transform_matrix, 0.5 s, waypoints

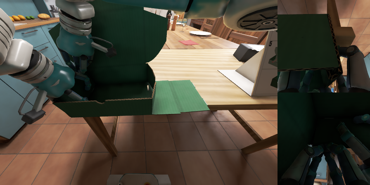R 435 197 862, 13 41 -90, -67 71 23, 0, tips 0 -4 124, 6 0 122, 0 6 126, -8 0 126. L 380 195 804, 44 -4 -90, -63 70 -34, 40, tips 0 27 123, 27 0 123, 0 -27 123, -27 0 123. Base. Head 0 43. Camera 158 -1 1014, 73 0 -68, 0 -100 0
right matrix: -0.732 -0.669 0.128 0.435 -0.575 0.708 0.411 0.197 -0.366 0.228 -0.903 0.862; gripper: 0.000; thumb: 0.000 -0.004 0.124; index: 0.006 0.000 0.122; middle: 0.000 0.006 0.126; ring: -0.008 0.000 0.126
left matrix: -0.643 -0.630 0.436 0.380 -0.713 0.700 -0.041 0.195 -0.280 -0.337 -0.899 0.804; gripper: 0.040; thumb: 0.000 0.027 0.123; index: 0.027 0.000 0.123; middle: 0.000 -0.027 0.123; ring: -0.027 0.000 0.123
base: 0.000 0.000 0.000
head: 0.001 0.750

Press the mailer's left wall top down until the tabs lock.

right matrix: -0.737 -0.665 0.118 0.434 -0.580 0.713 0.394 0.195 -0.346 0.222 -0.912 0.847; thumb: 0.000 0.009 0.115; index: -0.011 0.000 0.112; middle: 0.000 -0.018 0.112; ring: 0.015 0.000 0.111
left matrix: -0.643 -0.630 0.435 0.381 -0.713 0.700 -0.041 0.196 -0.278 -0.337 -0.899 0.803; thumb: 0.000 0.028 0.123; index: 0.025 0.000 0.123
head: 0.000 0.749
